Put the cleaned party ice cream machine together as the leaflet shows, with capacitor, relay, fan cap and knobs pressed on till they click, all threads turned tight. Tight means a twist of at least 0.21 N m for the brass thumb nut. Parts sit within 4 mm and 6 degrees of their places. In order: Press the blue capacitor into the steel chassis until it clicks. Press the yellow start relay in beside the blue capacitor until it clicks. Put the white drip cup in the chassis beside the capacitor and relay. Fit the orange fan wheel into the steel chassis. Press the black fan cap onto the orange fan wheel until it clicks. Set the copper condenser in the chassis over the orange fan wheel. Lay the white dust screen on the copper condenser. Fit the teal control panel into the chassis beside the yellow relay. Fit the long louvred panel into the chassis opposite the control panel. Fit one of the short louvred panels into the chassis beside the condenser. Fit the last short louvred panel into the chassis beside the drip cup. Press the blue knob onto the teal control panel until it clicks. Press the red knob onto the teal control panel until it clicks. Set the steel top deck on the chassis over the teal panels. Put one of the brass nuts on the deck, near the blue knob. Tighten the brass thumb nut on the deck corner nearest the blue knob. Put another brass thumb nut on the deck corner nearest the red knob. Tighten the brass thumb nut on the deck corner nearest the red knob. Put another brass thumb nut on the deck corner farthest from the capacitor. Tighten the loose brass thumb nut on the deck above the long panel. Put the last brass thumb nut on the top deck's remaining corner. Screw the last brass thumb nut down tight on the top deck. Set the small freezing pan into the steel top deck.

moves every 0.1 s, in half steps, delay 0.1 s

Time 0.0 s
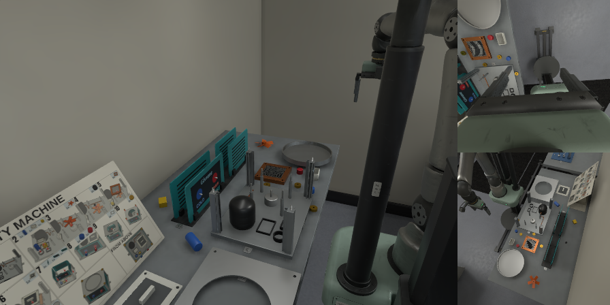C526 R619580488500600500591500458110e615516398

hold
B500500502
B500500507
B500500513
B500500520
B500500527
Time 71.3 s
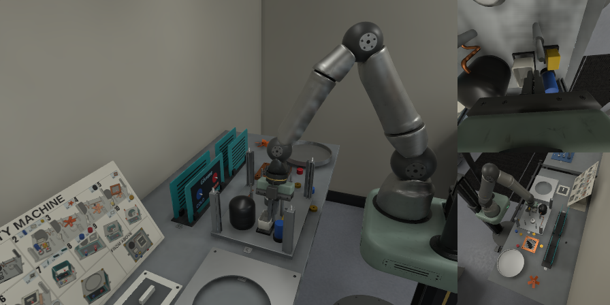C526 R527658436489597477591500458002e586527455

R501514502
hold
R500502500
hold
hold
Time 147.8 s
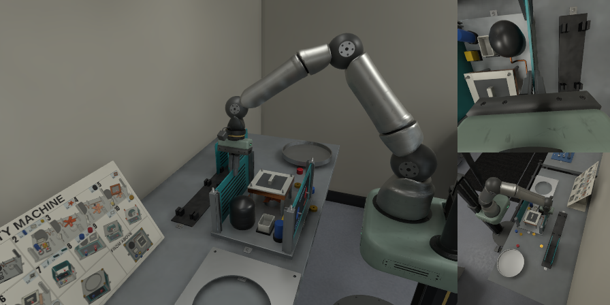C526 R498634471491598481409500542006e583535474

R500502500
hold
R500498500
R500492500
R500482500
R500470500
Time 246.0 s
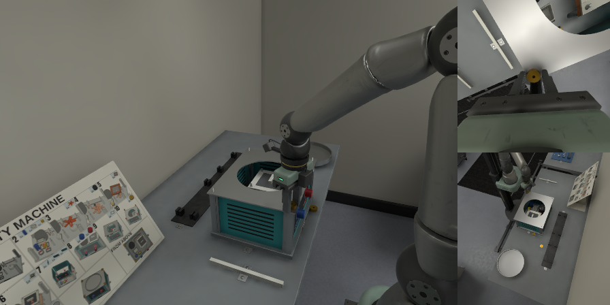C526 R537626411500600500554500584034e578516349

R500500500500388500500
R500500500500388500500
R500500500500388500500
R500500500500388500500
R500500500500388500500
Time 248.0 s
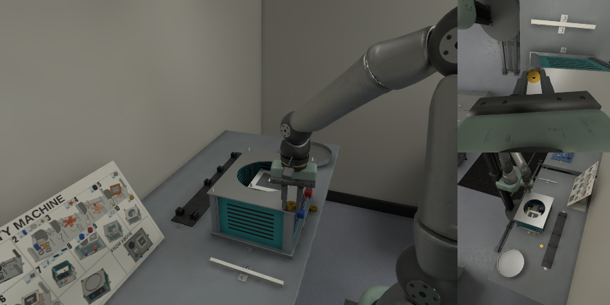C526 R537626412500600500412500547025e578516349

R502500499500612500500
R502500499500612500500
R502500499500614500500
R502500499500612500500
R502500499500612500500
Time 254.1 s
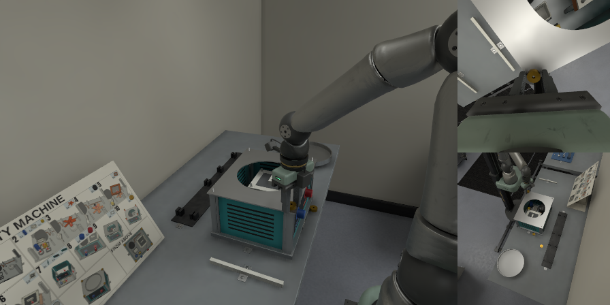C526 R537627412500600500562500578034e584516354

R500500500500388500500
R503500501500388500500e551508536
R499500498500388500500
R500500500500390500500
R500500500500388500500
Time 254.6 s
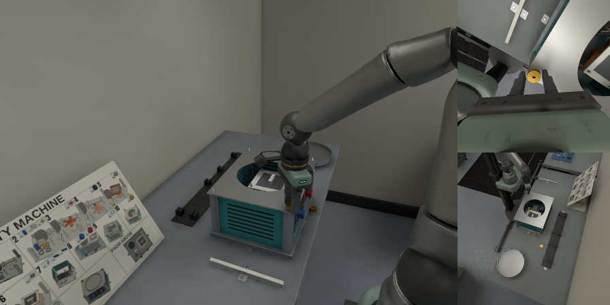C526 R537626412500600500460500592034e599520366

R500500500500388500500
R500500500500390500500
R500500500500390500500
R500500500500390500500
R500500500500388500500e545556564
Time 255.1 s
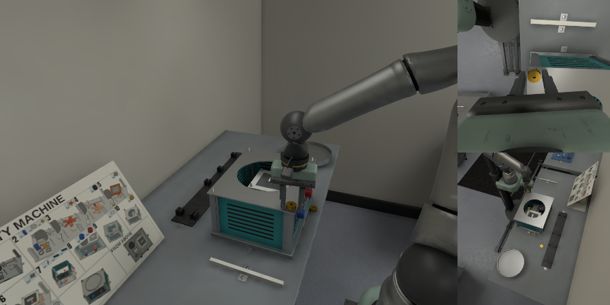C526 R537626412500600500400500508034e616533385

R500500500500388500500
R500500500500416500500
R500502500500462500500
R499502498500490500500
R500500500
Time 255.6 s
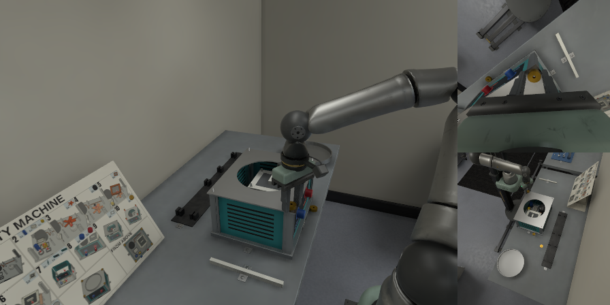C526 R537626412500600500419500441034e622542395

hold
R500500500500528500466
R500500500500572500500
R499500498500602500500
R502500499500612500500e450438431
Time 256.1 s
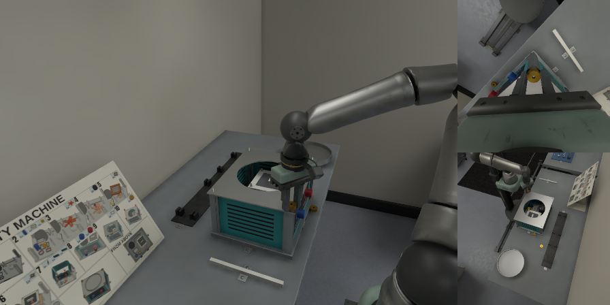C526 R537626412499600500407500463027e620538391

R502500499499612498500
R502500499499612498500
R502500499500612500500
R502500499499612498500
R502500499501612497500
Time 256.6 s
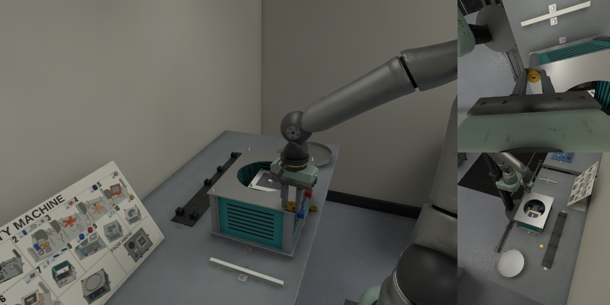C526 R537626412499600500431500572027e602521369

R502500499501612497500
R502500499499612498500
R502500499500612500500
R502500499499612498500
R502500499499610498500
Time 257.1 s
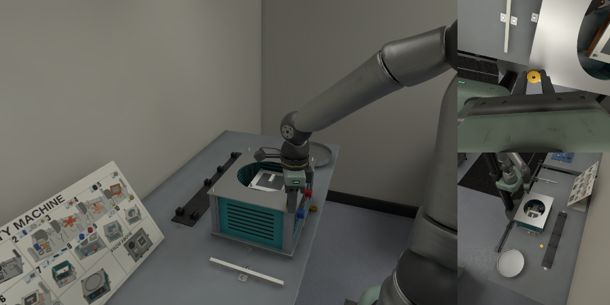C526 R537627412500600500532500595027e585516355

R502500499500612500500
R502500499500612500500
R502500499499610498500
R502500499499610498500
R502500499500612500500
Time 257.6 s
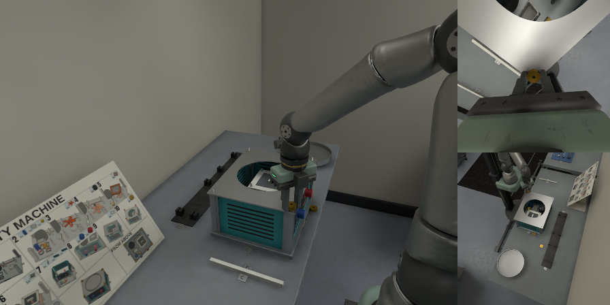C526 R537627412500600500598500518027e582516353

R502500499500612500500
R502500499500612500500
R502500499500614500500
R502500499500612500500
R502500499498612501500
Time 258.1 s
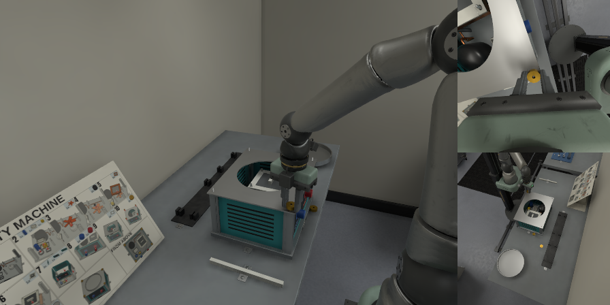C526 R537627412500600500562500421026e581516351

R502500499498612501500
R500500500499614498500
R499500498499590498500
R500500500500542500500
hold
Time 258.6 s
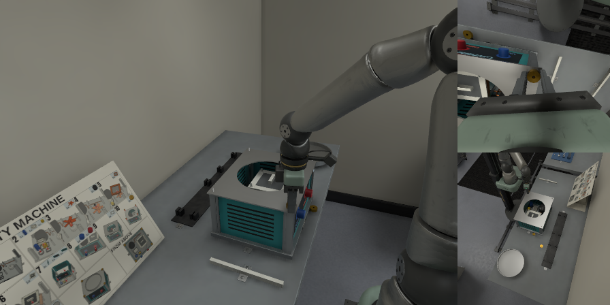C526 R537627412500600500475500403026e580516352

hold
R500500500500532500500
R500500500500558500500
R500500500500540500500
R500500500500516500500
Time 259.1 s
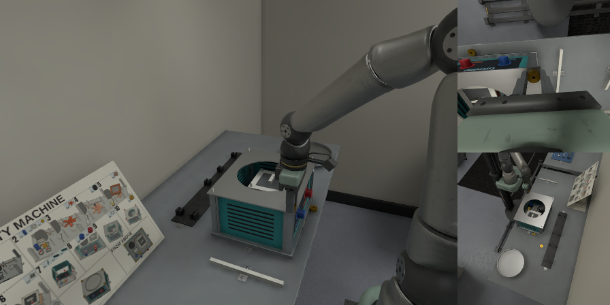C526 R537627412500600500451500413027e580516351

hold
hold
R500500500500502500512
hold
hold
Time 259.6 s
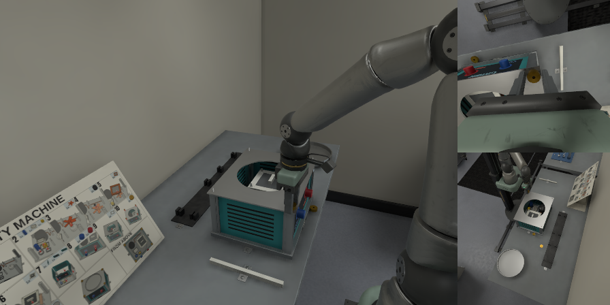C526 R537627412500600500449500414038e580516351

hold
R500498500
R500490500
R500482500
R500478500
R500480500
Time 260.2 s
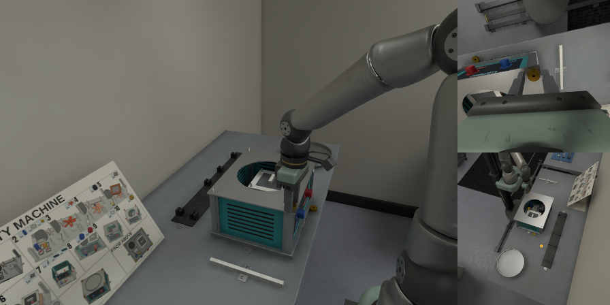C526 R537624411500600500448500414038e580516349

R500488500
R500496500
hold
hold
R505490504500492500505
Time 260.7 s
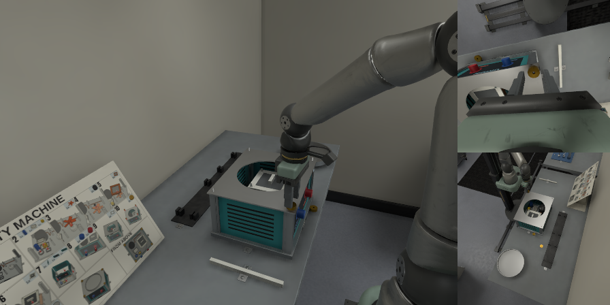C526 R537622412500600500448500414038e579515347

R510480511499482498500
R524476524497466495500
R538478539498450492500
R549484551497440490500
R554490555499434489500
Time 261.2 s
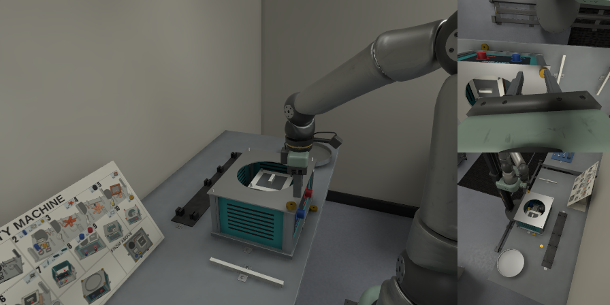C526 R545616420506600499484500401043e581516350

R555496557499432489500
R554496555501430488500
R553498558503430489500
R550500557504432491500
R549500554504432491500e519502515
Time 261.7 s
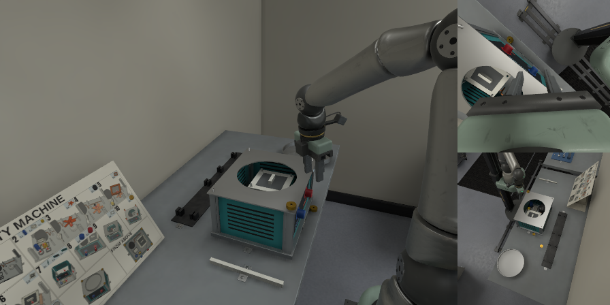C526 R560615436514599507548500412043e584517358

R546500553507432492500e519502510
R544502554510432493500
R540504551510430493500
R535510545511430494500
R530514540510432497500
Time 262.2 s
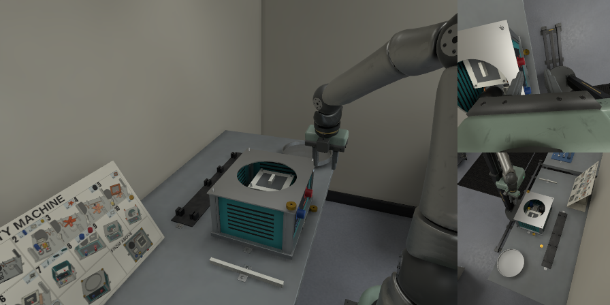C526 R571616450510597524592500461043e589517360

R526520536510432497500
R524528533511432499500e538508516
R519534528512430501500e554512521
R515540524512430501500e570518529
R509548518511432503500
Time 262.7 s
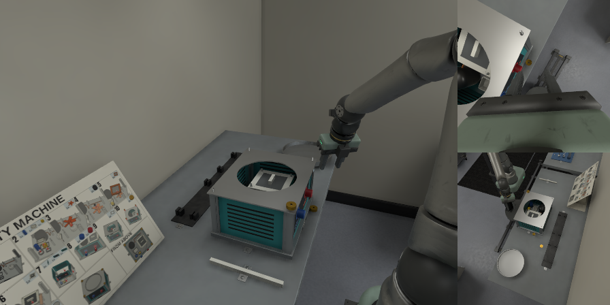C526 R577623459493594533598500520043e597519364

R507556512509432504500
R501568506510430506500
R495578503510432506500
R495584498508436507500
R494584497506442506500
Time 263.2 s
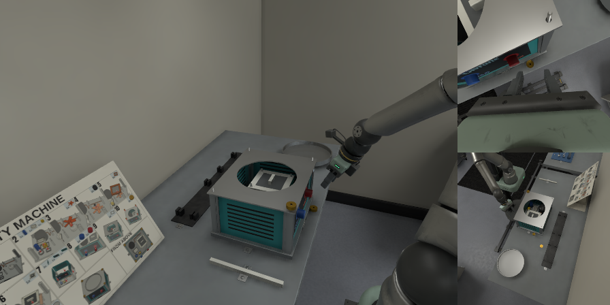C526 R577642461467590528565500576043e625533378

R492570497503460505500
R488550502502478504500
R488530504
R495518503500498500500
R496508500
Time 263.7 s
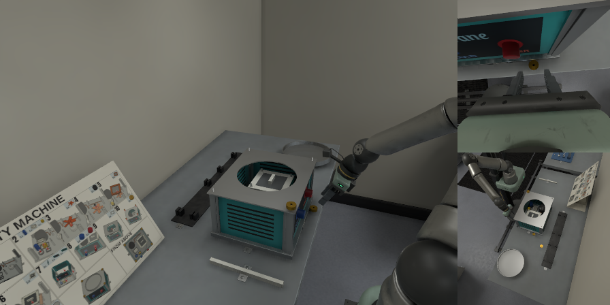C526 R574657461457588520542500591043e640551390

hold
hold
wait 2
R499506503
R496514505
R488524507
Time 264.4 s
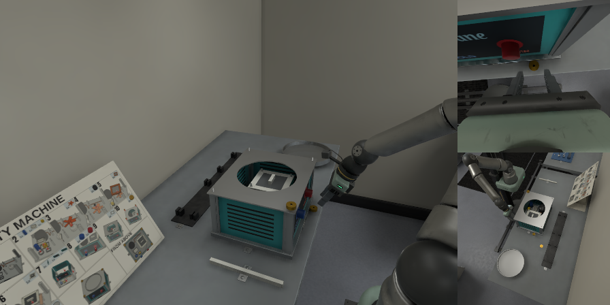C526 R574658461457588520542500591043e639552391

R482534509
R482536509
R486532507
R488524504
R492516502
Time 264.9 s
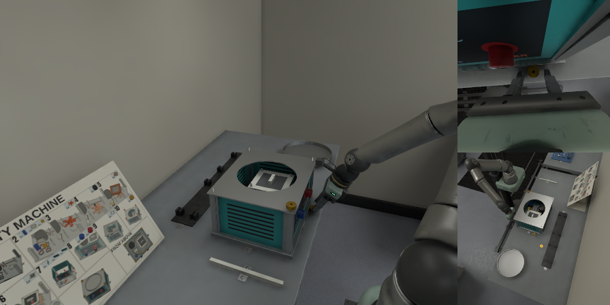C526 R570666463457588520542501591043e637555398

hold
hold
R500500500
hold
R500500500502500499460
R500500500502500499460
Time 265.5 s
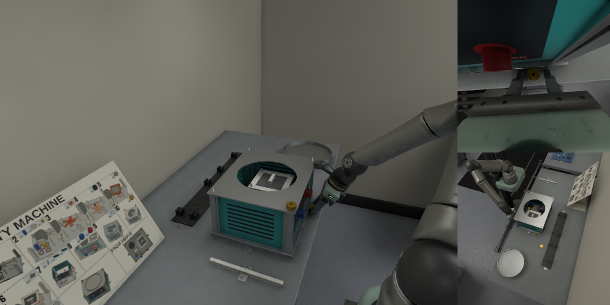C526 R569668464457588520542500591043e635556399

R500500500500500500460
R500500500498500501490
R502498499500500500490
R505488497500500500490e509498491
R511474494e514492479
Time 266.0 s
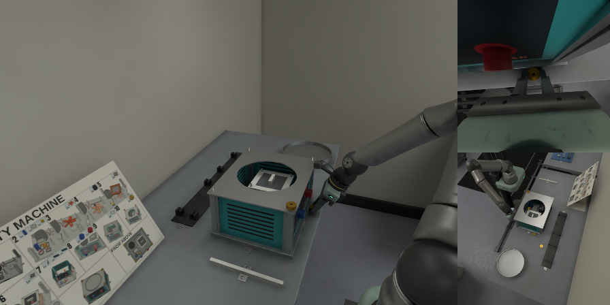C526 R569667463457588520542500591025e636555399

R520452491500496500500e521484462
R523428488500490500500e529480448
R515406490500478500500e532486449
R503392494500466500500e529496457
R499380494498456501500
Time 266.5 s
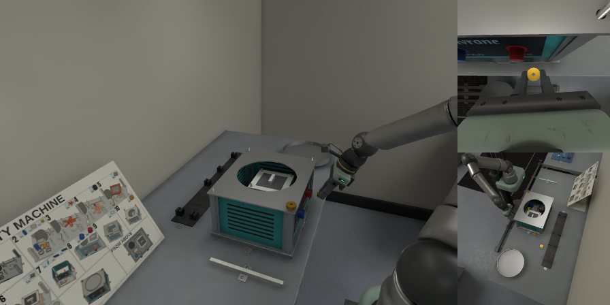C526 R573646461455588513527499596025e643551386

R498374496498448501500
R496376509498440501500
R492388527498438501500
R483426563498442501500
R477470594500450500500
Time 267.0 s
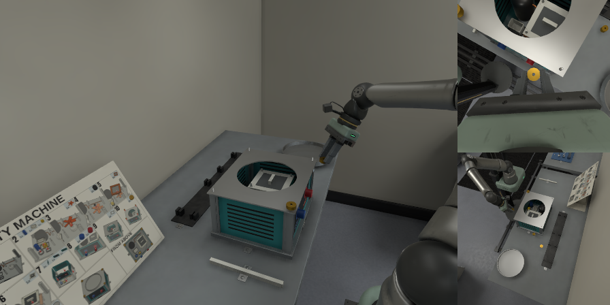C526 R573617465454588490479500598025e643554389

R478508582500466500500
R485524549500482500500
R494524523
R497520508500498500500
R500510500
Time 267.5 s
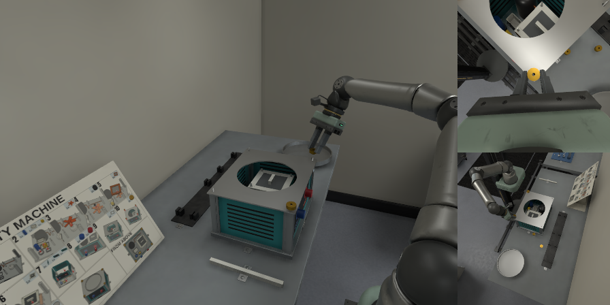C526 R569619480457588480458501591025e632566410

hold
R498502501
hold
hold
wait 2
R500504500
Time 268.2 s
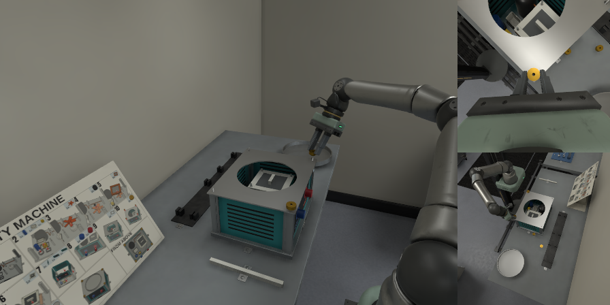C526 R568620480457588480458501591025e632566410

R502510499503500501500
R502514499e510510502
R502512499
R501508502
hold
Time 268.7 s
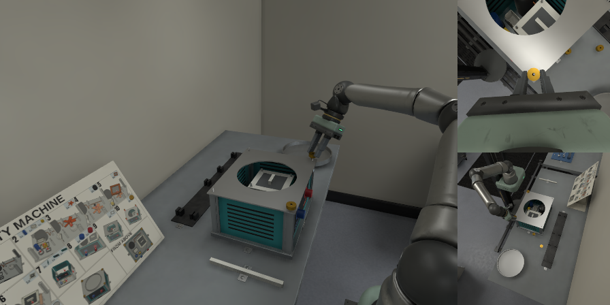C526 R568622480457588481458499591025e634568410

hold
hold
R502506499
R500510500
hold
hold
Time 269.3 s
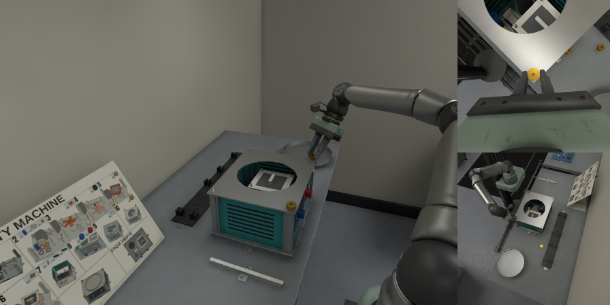C526 R568624480457588480458500591025e634568410

hold
R502500499500500500517
hold
hold
hold
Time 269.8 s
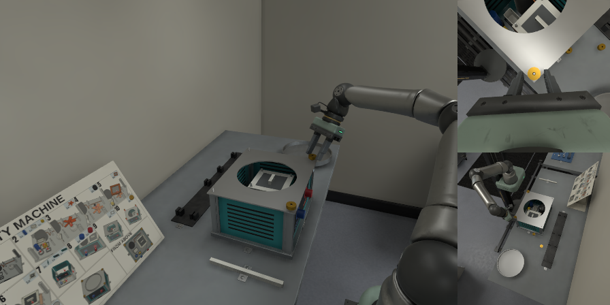C526 R569624480457588481458499591042e634568410

R498500501504480491500
R498500501515446476500
R496502500524422469500
R499502498530416471500e463480511
R502502499534416475500
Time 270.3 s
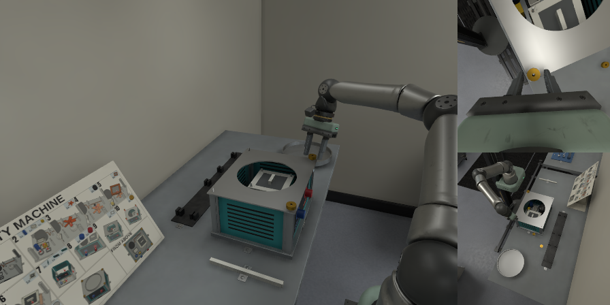C526 R568624480482596480423499564042e626566413

R500504500539416479500
R500504500532416488500e516488483
R500502500514416497500
R501502502503436501500
R497500499500470500500
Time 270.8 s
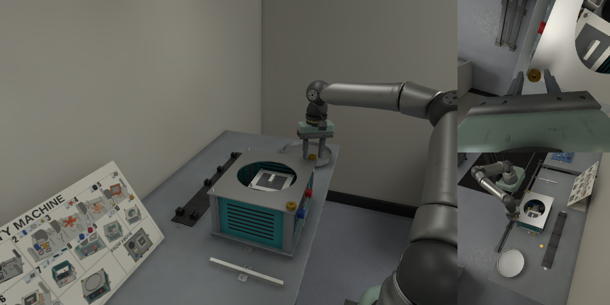C526 R568625480500600500401500485042e627563411

hold
R500500500
hold
R500500500500500500460
R500500500500500500460
R500500500500500500460
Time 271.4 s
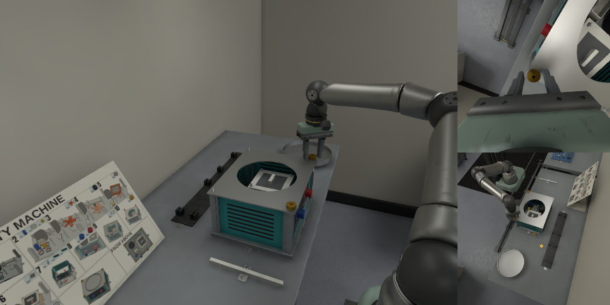C526 R568625480500600500402500482027e627563411

hold
R500500500500526500500
R500500500500570500500e492484493
R500500500500598500500
R500500500500606500500
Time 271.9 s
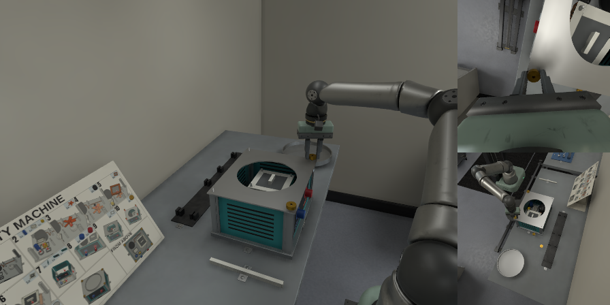C526 R568625480500600500402500518027e626561411

R500500500500606500500e483470489
R500500500500606500500
R500500500500608500500e477470487
R500500500500608500500
R502500499500608500500e474472489
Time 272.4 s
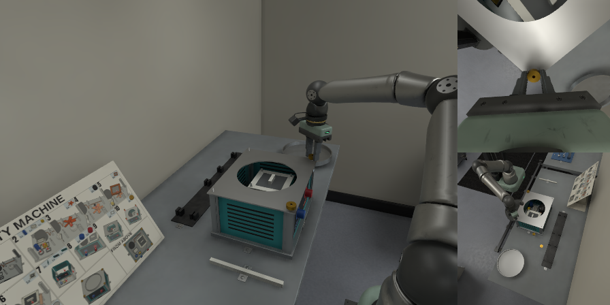C526 R568625480499600500465500594027e621553407

R502500499499608498500
R502500499499608498500e472476490
R502500499499606498500
R502500499500606500500
R502500499500608500500e470478491
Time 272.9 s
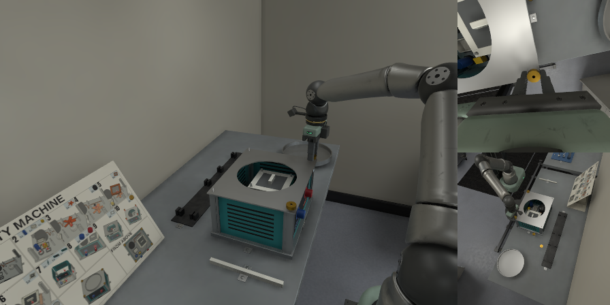C526 R568625480500600500570500571027e611544403

R502500499499608498500
R502500499499608498500
R500500500500608500500e474484493
R500500500500606500500
R500500500500606500500
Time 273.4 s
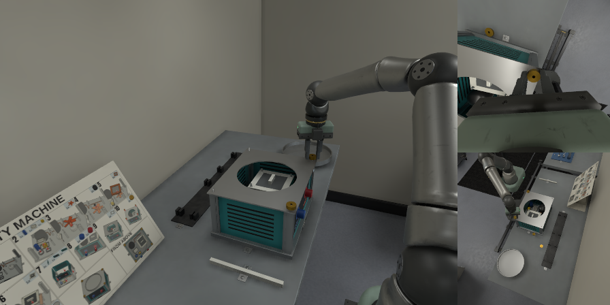C526 R568625480500600500597500476027e603539401

R500500500500608500500e471488493
R500500500500608500500
R500500500500606500500
R500500500500608500500e475492495
R500500500500608500500
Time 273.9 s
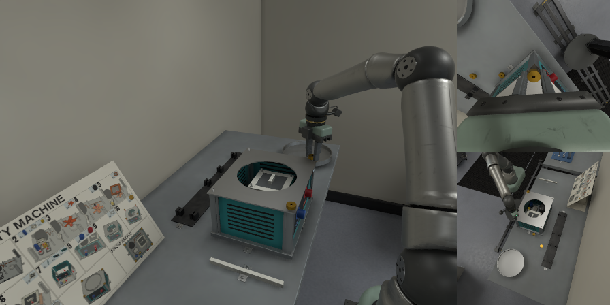C526 R568625480500600500528500404027e595536399

R500500500500608500500
R500500500500606500500e476494497
R500500500500582500500
R500500500500538500500
hold
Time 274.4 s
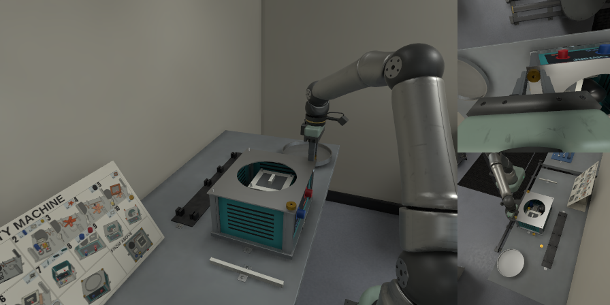C526 R568625480500600500452500412027e589534398

hold
R500500500500454500510
R500500500500406500508
R500500500500392500500e531508506
R500500500500390500500
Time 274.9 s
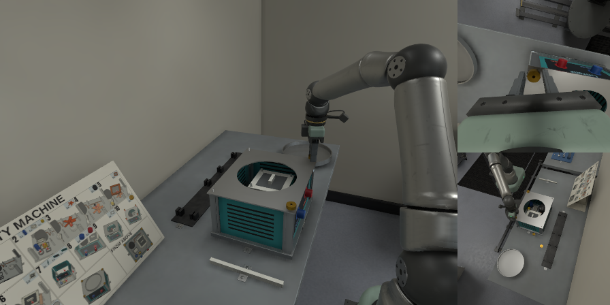C526 R568625480500600500495500400035e591535398

R502500499500390500500
R499502498500390500500e531512506
R498500501500390500500
R501500502500392500500
R498500501500392500500e532514510
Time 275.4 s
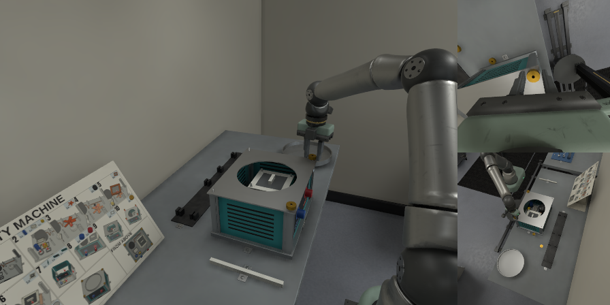C526 R568625480500600501590500456035e601538400

R500500500500390500500
R502500499500390500500
R499500498499390498500e531520511
R500502500499390498500
R501500502500392500500
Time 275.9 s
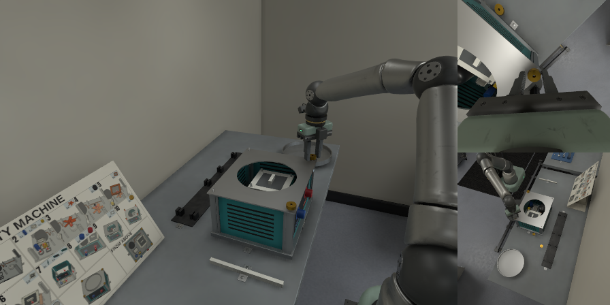C526 R568625480500600500582500557035e610543403

R500500500500392500500e532524510
R500500500500390500500
R500500500500390500500
R497500499500390500500e530530514
R502502499500390500500
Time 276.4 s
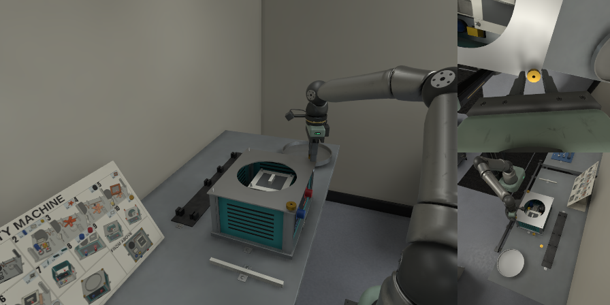C526 R568625479500600500490500599035e618550406

R503502501500392500500
R497500499500392500500e524532515
R498500501500390500500
R503500501500390500500
R500500500500392500500e520534512
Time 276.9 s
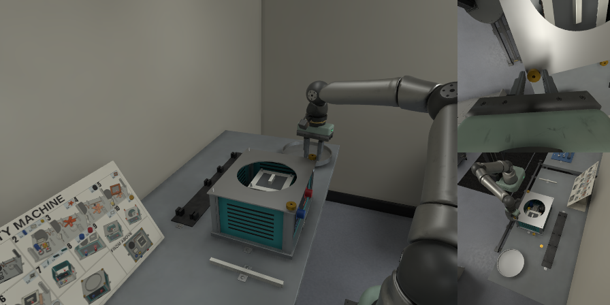C526 R569625480500600500408500540035e625558409

R499502498500392500500
R500502500500398500500
R500500500500436500500e509520509
hold
R500500500500498500500
